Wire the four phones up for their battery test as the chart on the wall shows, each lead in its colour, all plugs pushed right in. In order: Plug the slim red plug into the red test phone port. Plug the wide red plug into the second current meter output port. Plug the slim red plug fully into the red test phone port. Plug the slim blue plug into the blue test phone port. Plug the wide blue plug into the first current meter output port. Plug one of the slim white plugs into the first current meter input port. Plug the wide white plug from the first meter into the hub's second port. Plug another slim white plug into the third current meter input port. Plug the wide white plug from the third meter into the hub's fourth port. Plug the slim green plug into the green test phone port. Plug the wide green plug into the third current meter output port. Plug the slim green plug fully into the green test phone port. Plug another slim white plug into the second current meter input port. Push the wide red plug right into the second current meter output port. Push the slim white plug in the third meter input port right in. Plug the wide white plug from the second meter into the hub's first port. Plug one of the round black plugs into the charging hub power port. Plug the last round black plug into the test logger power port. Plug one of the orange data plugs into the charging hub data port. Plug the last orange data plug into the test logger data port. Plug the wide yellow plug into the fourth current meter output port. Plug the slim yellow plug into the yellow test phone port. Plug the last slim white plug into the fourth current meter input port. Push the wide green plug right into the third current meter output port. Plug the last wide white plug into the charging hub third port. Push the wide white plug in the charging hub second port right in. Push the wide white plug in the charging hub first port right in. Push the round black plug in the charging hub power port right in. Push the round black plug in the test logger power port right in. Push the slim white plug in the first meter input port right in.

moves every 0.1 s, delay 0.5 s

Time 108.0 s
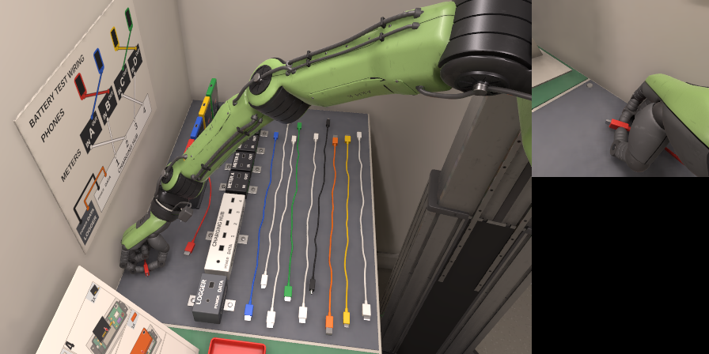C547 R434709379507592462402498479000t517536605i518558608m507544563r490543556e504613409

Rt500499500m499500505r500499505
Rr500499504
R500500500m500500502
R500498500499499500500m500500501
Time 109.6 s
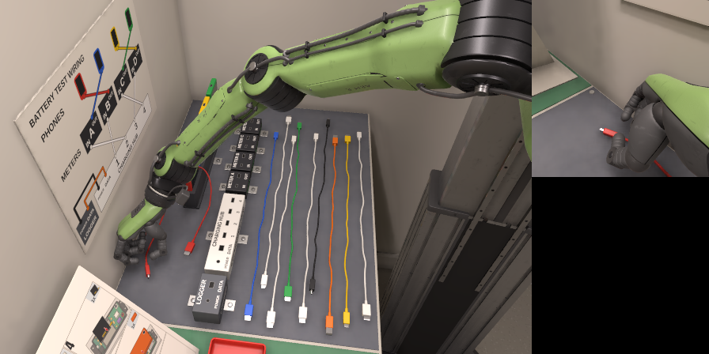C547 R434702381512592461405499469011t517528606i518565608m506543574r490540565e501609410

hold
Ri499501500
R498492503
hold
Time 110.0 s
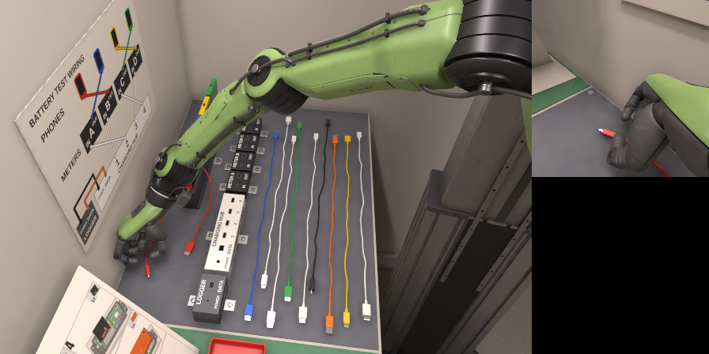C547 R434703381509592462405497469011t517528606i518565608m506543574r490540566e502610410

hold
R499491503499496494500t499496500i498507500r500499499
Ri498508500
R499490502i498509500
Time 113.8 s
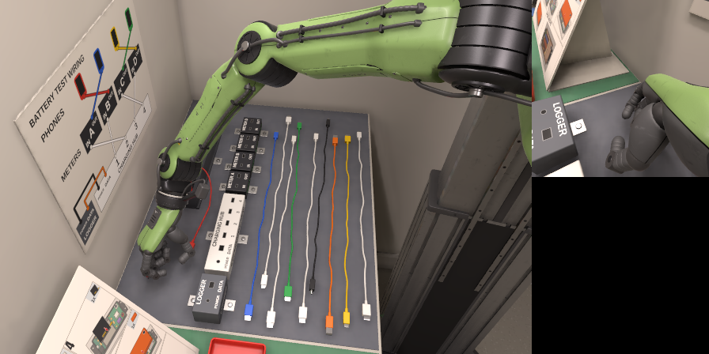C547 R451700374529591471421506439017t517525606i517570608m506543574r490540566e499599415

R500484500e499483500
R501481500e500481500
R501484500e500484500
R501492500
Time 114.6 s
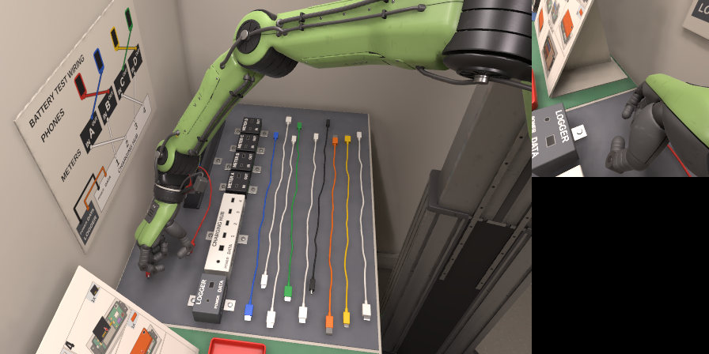C547 R451694374529591471421506439017t517525606i517570608m506543574r490540566e499594415

B500500499
B500500489
B500500473
R500500502 B500500459
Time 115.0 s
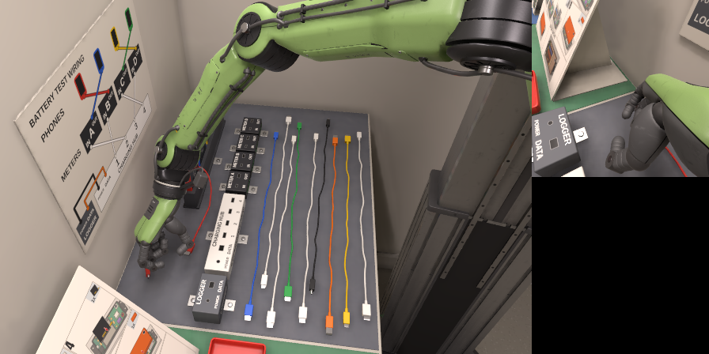C547 R451692374529591471421506439017t517525606i517570608m506543574r490540566e499592415

B500500458
B500500470
hold
R500499496
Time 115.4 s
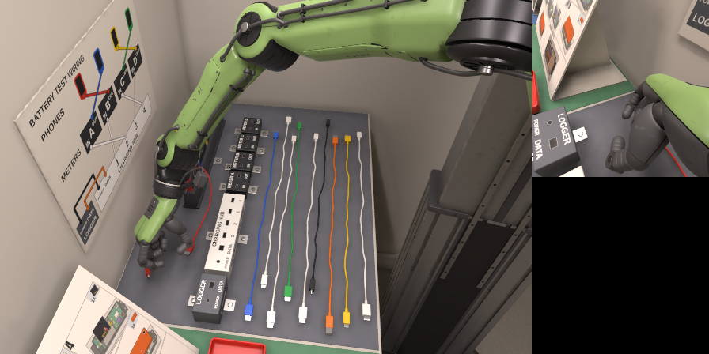C547 R451692376529591471421506439017t517525606i517570608m506543574r490540566e499592416

hold
hold
hold
R501500501
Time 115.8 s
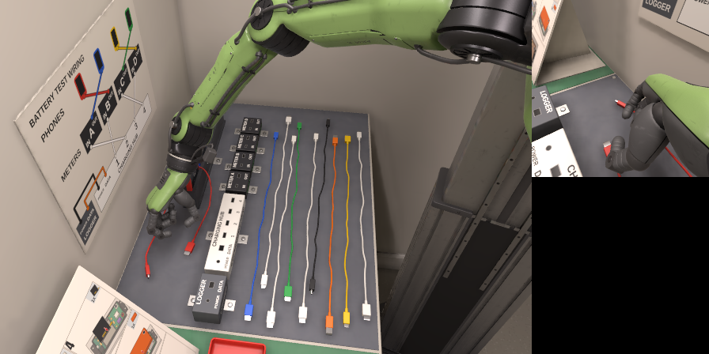C547 R453692394526591467414506449017t517525606i517570608m506543574r490540566e505592427

hold
hold
hold
hold
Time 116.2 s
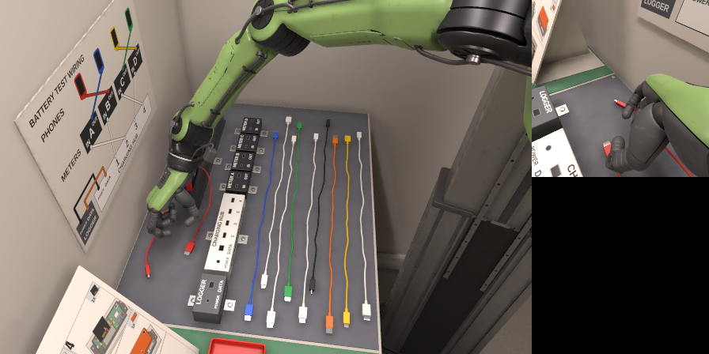C547 R452692393526591468414506449017t517525606i517570608m506543574r490540566e505592427

R503508501499504500500
R506517502497509500500
R508522501497511500500
R508521500497510500500
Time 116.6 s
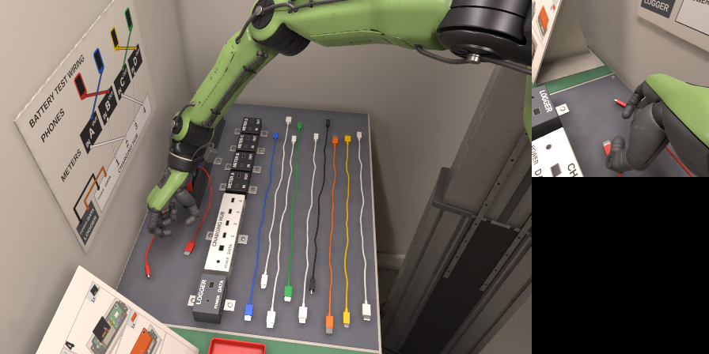C547 R453692393526591468414506449017t517525606i517570608m506543574r490540566e505592427

R505514500
R502505499
hold
hold
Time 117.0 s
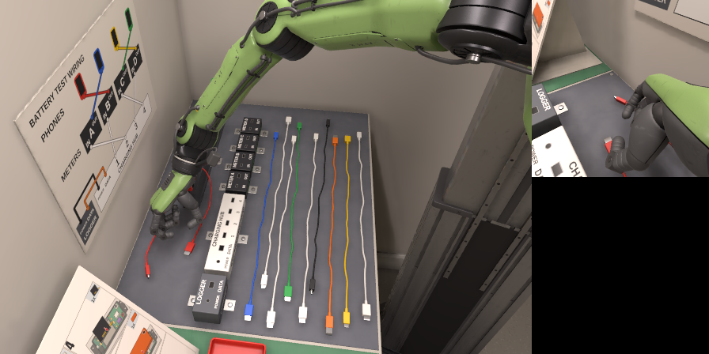C547 R454696393524590464411505454017t517525606i517570608m506543574r490540566e508596428

hold
hold
hold
hold
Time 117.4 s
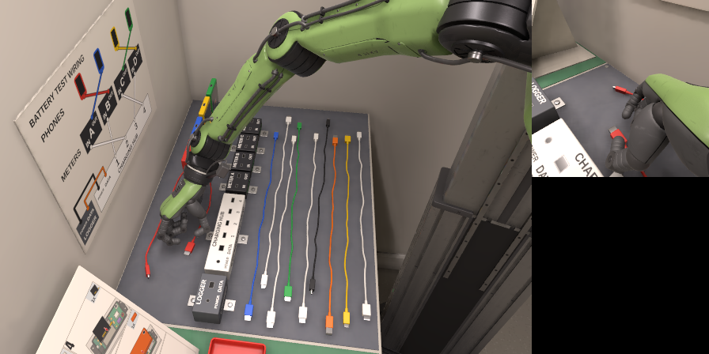C547 R456701393520589460408503462017t517525606i517570608m506543574r490540566e512602427

hold
R500501500500501500500
R501503501500502500500
R501505501500502500500
R501506501500502501500
R500506501501502501500
R500505501501502501500
R500505501500502500500
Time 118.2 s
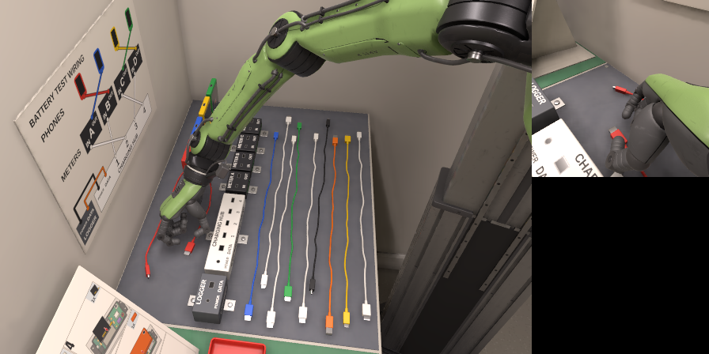C547 R456702393520589460407504463017t517525606i517570608m506543574r490540566e512602427

R501506501500503500500
R501506501
R500506500501502501500
R500506499500502501500
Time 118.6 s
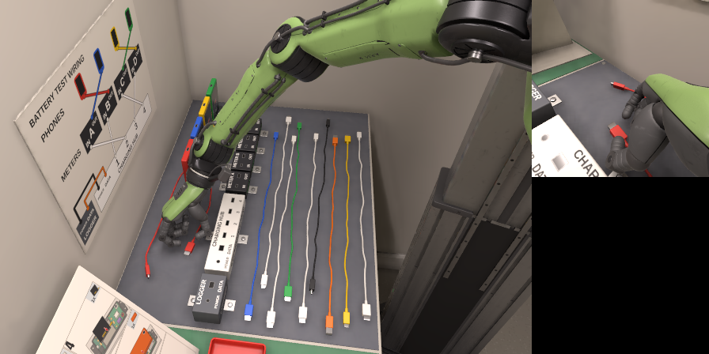C547 R456704394518590460406503466017t517525606i517570608m506543574r490540566e513604427

R500506499500502501500
R500505500
R500505500500502501500
hold
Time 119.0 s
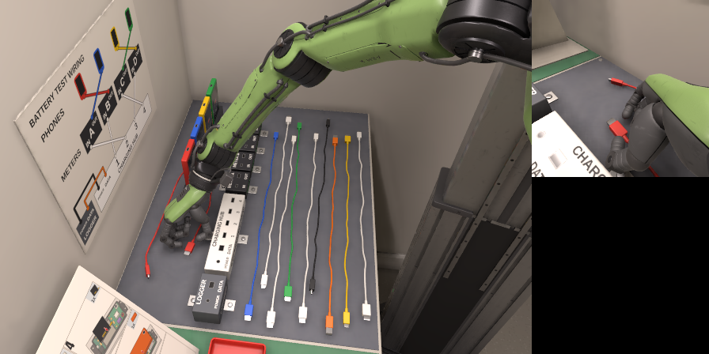C547 R456707394516590459405502469017t517525606i517570608m506543574r490540566e515606426

hold
R501500500t500498500i500499500
Rt500501500i500497499m500500499r500501499
R500500500500500500500t500503499i500495498m500500497r500500497
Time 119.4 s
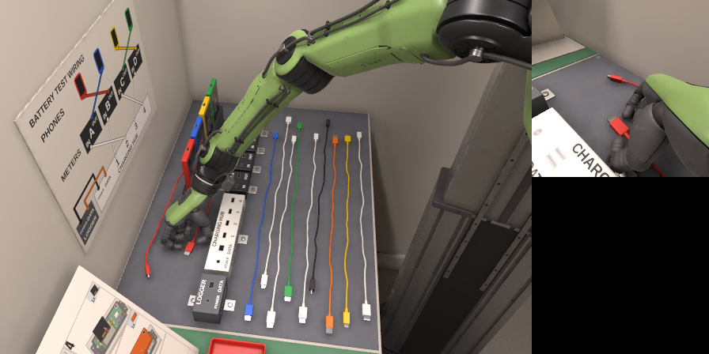C547 R456709394513590459404501471017t517525606i517570608m506543574r490540566e516609425

Rt500505499i501494498
Rt500506499m500500497r500500497
Rm500500497r500500497
R501500500t500502501i500498502m500500503r500500503
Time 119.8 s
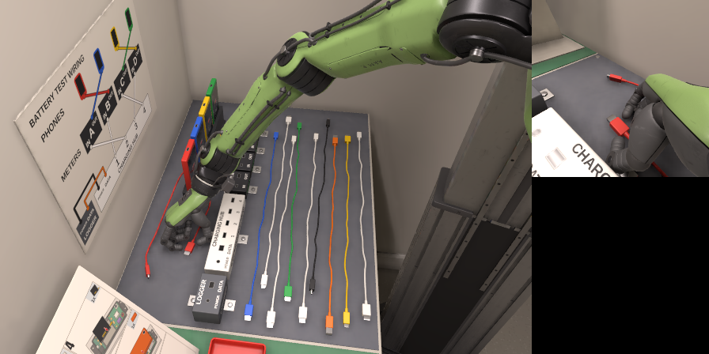C547 R456709394513590459404501472017t517524606i517569607m506543574r490540566e516610424

Rt501502501i500498502
Rt501500500i500500501
Rt501507497i501493496m500501499r500501499
Rt501514493i502487492m500500497r500500497
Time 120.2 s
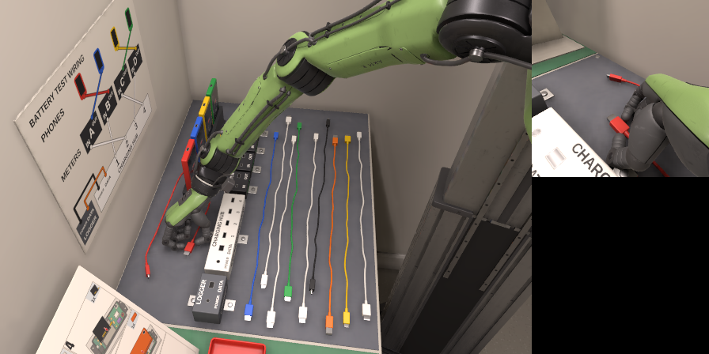C547 R456709394513590459404501472009t517529605i518563605m506543570r490540562e516610424

Rt501511495i502490494m500500497
Rt500507498i501493498m500500497r500500497
Rt500506498i501494498m500500497r500500497
Rm500500497
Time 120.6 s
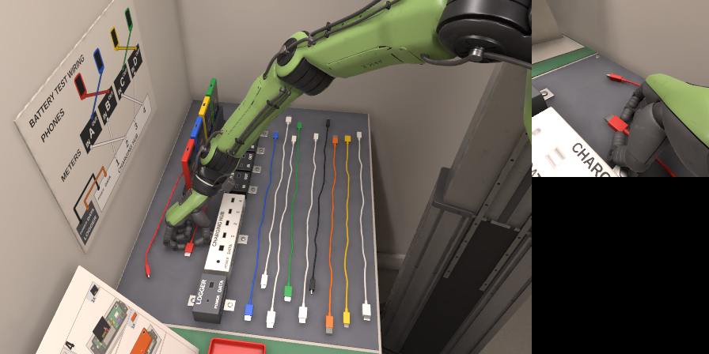C547 R456709394513590459404501472007t518530606i518563607m506543574r490540566e516610424

Rm500500497r500501497
Rt501506497i502492497m500500497
hold
Rt501506498i501492497m500500497r500501498
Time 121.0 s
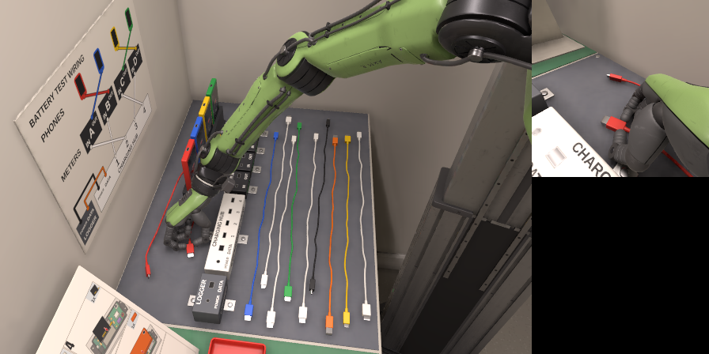C547 R456709394513590459404501472004t518533605i518561606m506544570r490540562e516610424

hold
hold
Rt501508497m500501499r500501499
Rt500505498i501495498
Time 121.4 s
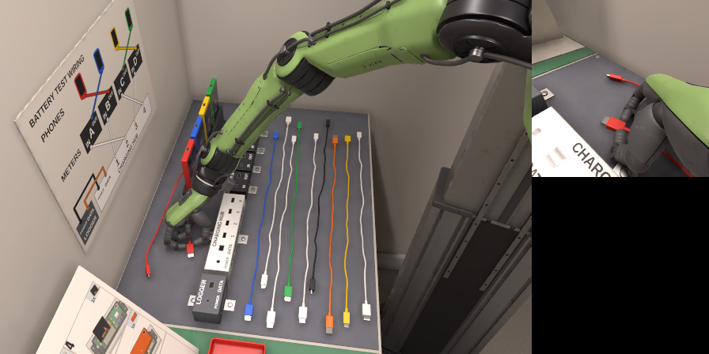C547 R456709394513590459404501472004t518533605i519561607m506544566r490541559e516610424

Rt500501500i500499500m500500501r500500501
Rt500498500i500501500m500499501r500499501
R501500498t500497500i500503500
R501500496t500496501i500503500
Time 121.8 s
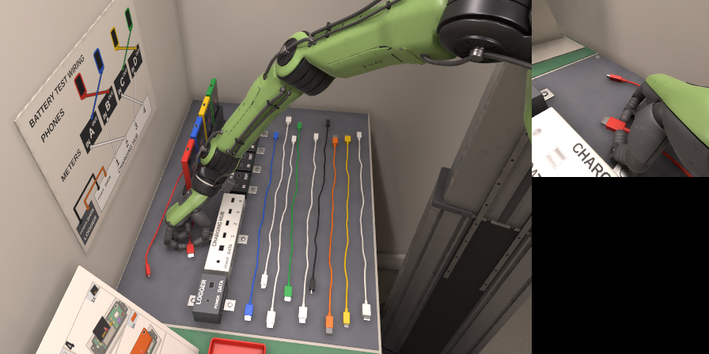C547 R456709394513590459404501472004t518533606i518560607m506544563r490542557e516610424

R501500496500500500500t500498500
R501500497i499502500
R501501498t500499500
hold
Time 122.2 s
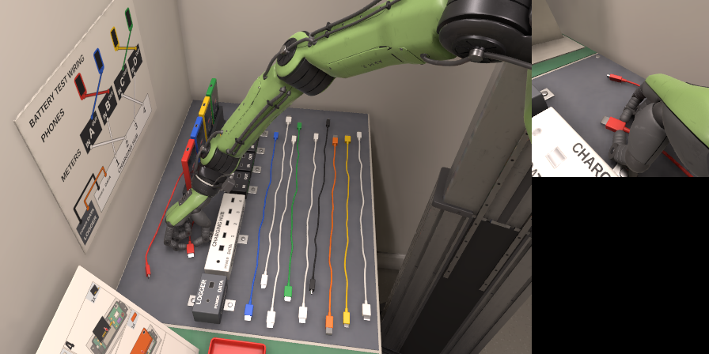C547 R456709394513590459404501472005t517532606i518561607m506544564r490542557e516610424

hold
hold
Rt500504501i500496501m500500510r500498509
hold
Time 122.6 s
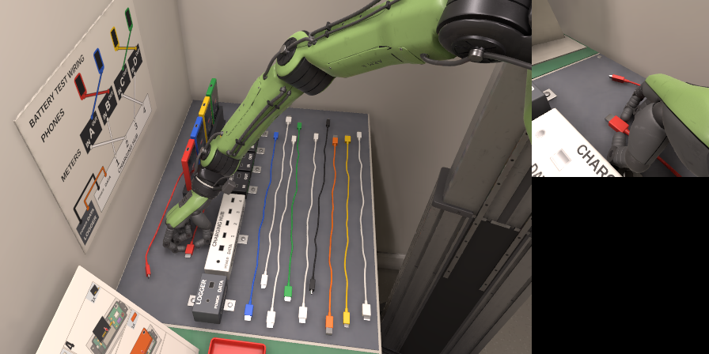C547 R456709392513590459404501472009t517530606i518564607m506543564r490542557e516609424

Rr500499507
Rt500501499i500498499
Rt501508496i502492496m500500499r500501498
Rt502514492i503486492m500500497r500500497
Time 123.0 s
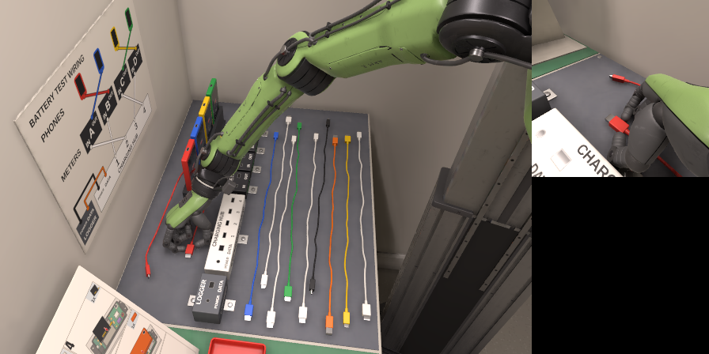C547 R456709392513590459404501472009t517529606i518564607m506543564r490542558e516610424

R501501500t502516491i503485491r500500497
Rt502517491i503484491m500500497r500500497
Rm500500497r500500497
Rt502515493i502485492m500500497r500500497
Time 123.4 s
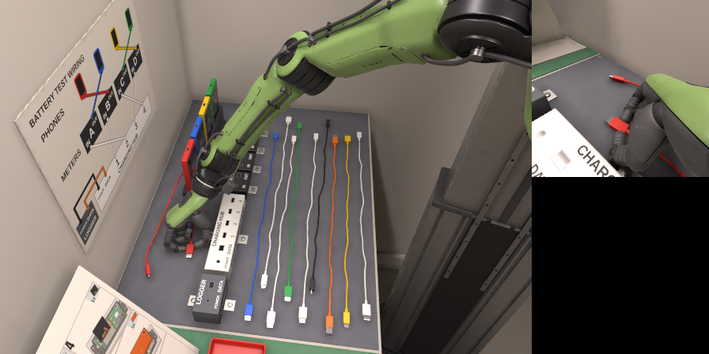C547 R456709392513590459404501472006t518531606i518562607m506543574r490540566e516610424

Rt502517491i503484491m500500497r500500497
R499498499m500500497r500501497
R495493496m500500497
R491488492500500499500t502516491i502485491m500500497r500501498
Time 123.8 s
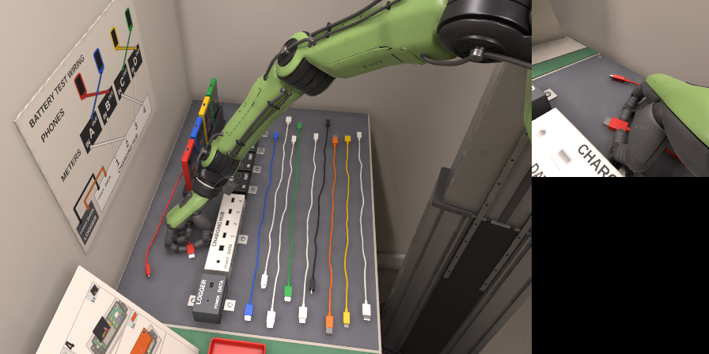C547 R456710392513590459404501472003t518533606i518560607m506543570r490540562e516610424

R490486491t502511494i500489494r500501498
R492486491500499499500t501507496i500493496m500501498
R492486491r500501499
R493489492m500501499r500501499
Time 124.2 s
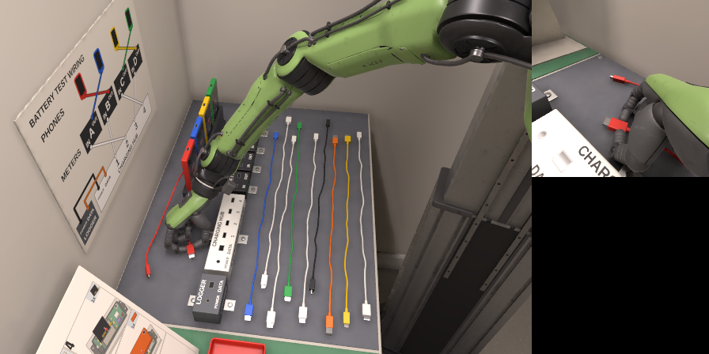C547 R456709392513590459404502472003t518534606i520560607m506543566r490541558e516609424

R496494496m500501499
hold
R500499500500500500500
hold
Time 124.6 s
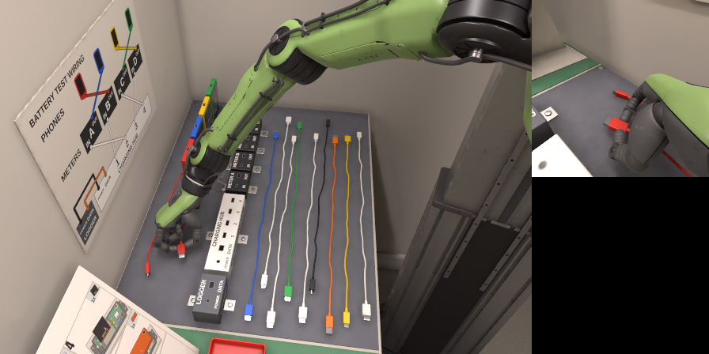C547 R452703388515590459404503471003t518533606i518560607m506544563r490542556e512605425

R500497499500498500500
R499493497499494501500
R495487495497490503500
R491481494495486505500
R488476494494484507500
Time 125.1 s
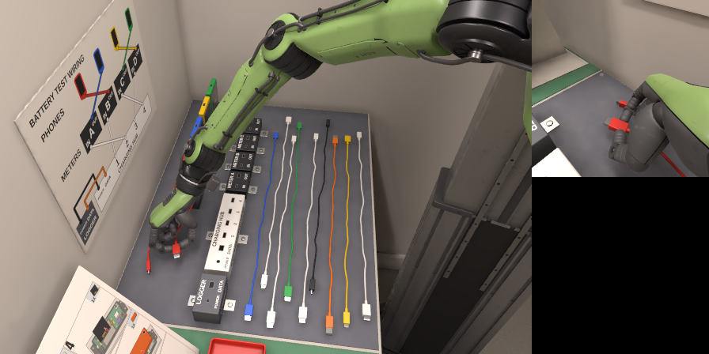C547 R450701387515590459404503471004t518533606i518560607m506545562r490543555e510602426

R488475496493484508500
R490475497493484509500
R491474498493484510500t501508496i501492496m500500501
R493473500494484511500t501507497i501493497
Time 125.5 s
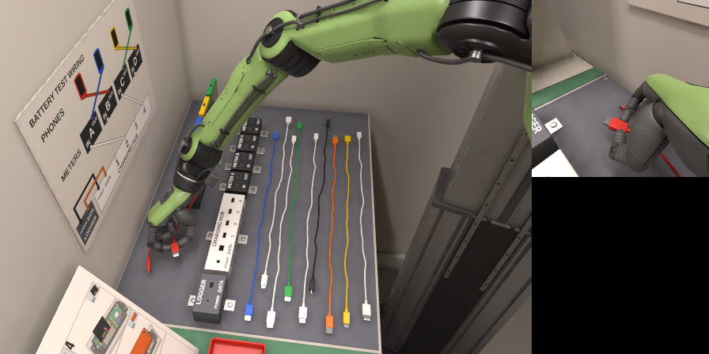C547 R450698386517590459407501464004t518533606i518560607m506545562r490543555e509601425

R495473501494484511500t501509496i501491496
R497473501493484512500t501511495i502490495
R498474502493485512500t502513493i503488493
R500475503494485512500t502515492i503487492
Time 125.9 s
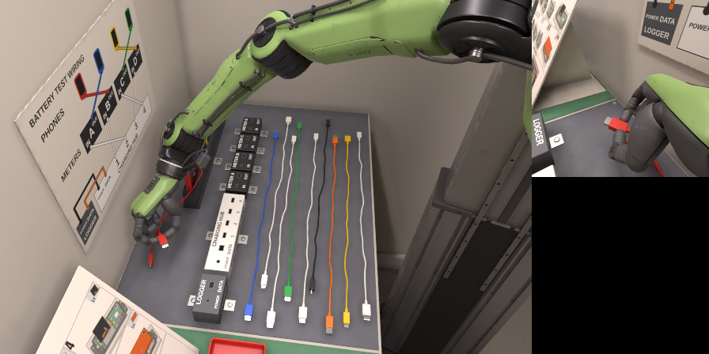C547 R444688384517587454419486443004t518533606i518560607m506545562r490543555e505599422

R502476503494485513500t502516491i502485491
R504478503494485514500t502517491i500484490
R505480503495486514500t503518490i499483489
R507482503495486514500
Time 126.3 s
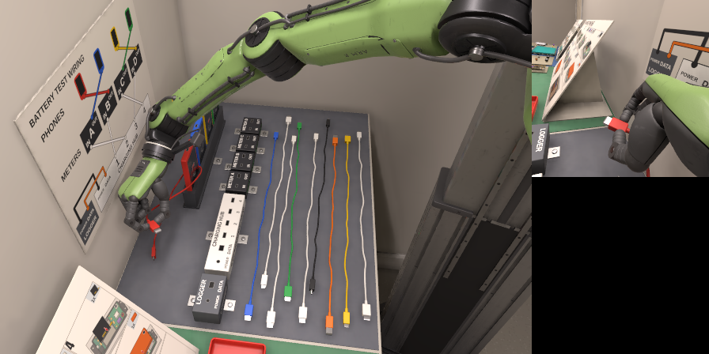C547 R442676384514586450439468428004t518533606i518560607m506545563r490543555e502599419

R508484502495486514500t503515492i501486492m500500499
R509488501496486515500t502512494i501489494r500501500
R511492499497486515500t502511495i501490495
R513499497498486515500t502509496i502492496
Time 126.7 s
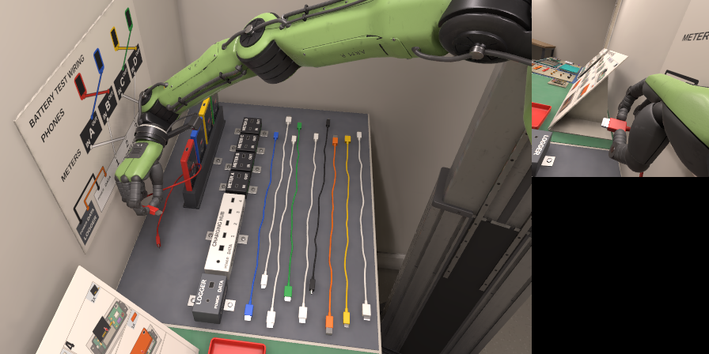C547 R442666385508583445463451421004t517534606i522559608m506545563r490543555e500598417

R517507494500487515500
R521515492502487514500
R526522490504489512500
R529527489505491509500t501511495i501490495
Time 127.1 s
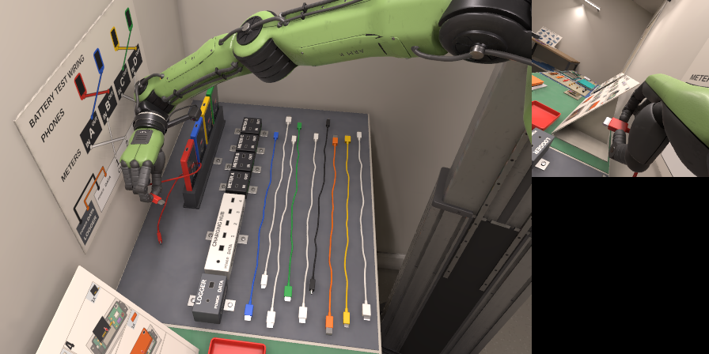C547 R445659386501581441492441420004t518533606i518560608m506545562r490543555e499597416

R533529490507493506500t501513494i501488494m500500501
R535528491508494504500t502514492i502487492
R536525493508495503500t502516491i503485491
R538523495508496502500t502518490i503484490
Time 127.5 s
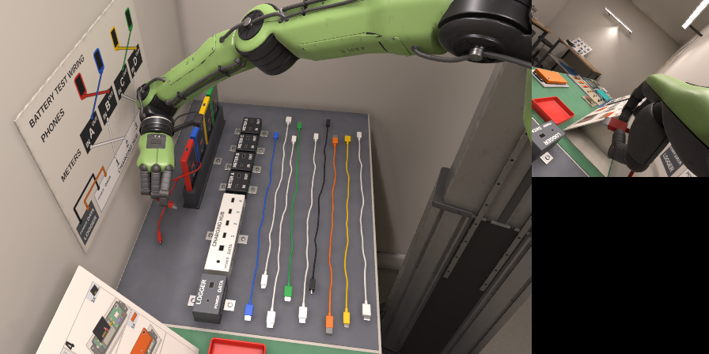C547 R451662384495580440521442421004t518533606i519560608m506545562r490544555e500595419

R540521496508497501500t503519490i502483489
R537517498507498500500
R528511499506498500500
R517505500
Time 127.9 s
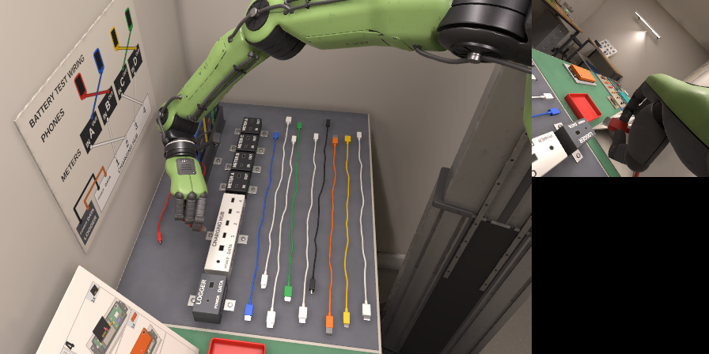C547 R465675380493585447535453419004t518533606i518560608m506545563r490544555e503592425

R507502500
Rt502515492i503486492m500500499
Rt502511495i502490495
Rt501509496i501492496
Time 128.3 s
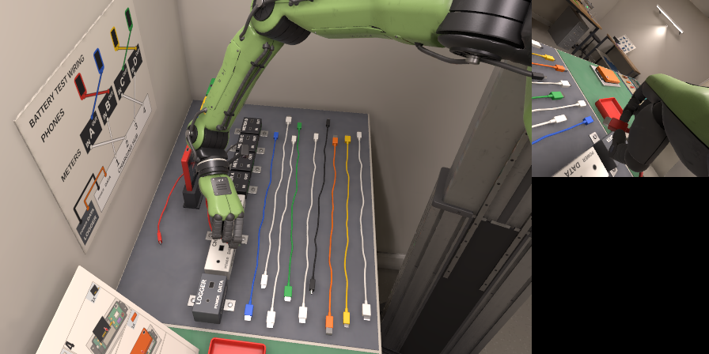C547 R481684379493590457540463416004t518533607i518559608m506545563r490544555e506588430

B500500498
B498500489
B496500476
B494500462
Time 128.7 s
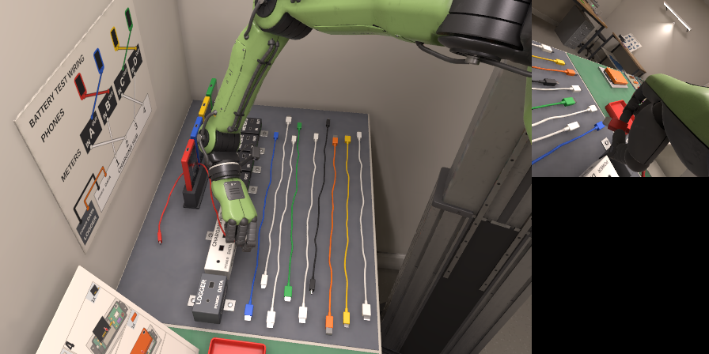C547 R485686379493591459541465416004t518533607i518559608m506545563r490544555e507587432

R501500502500500500500 B492500450
R501500502 B490501441
B488501433
B488501428
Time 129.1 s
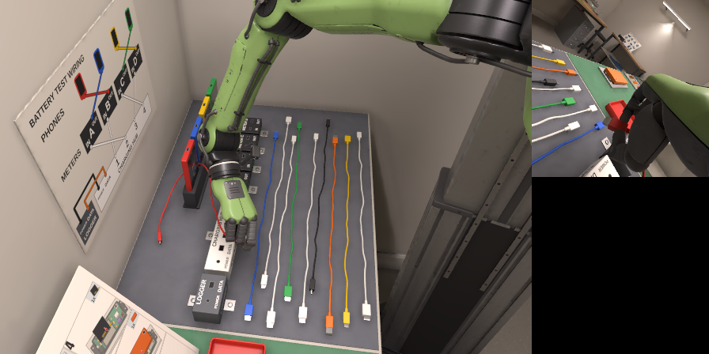C547 R485686380493591459540465415004t518533607i518560608m506545562r490544555e507587433

R501500501 B487501424
B487501423
B487501425
B488501430
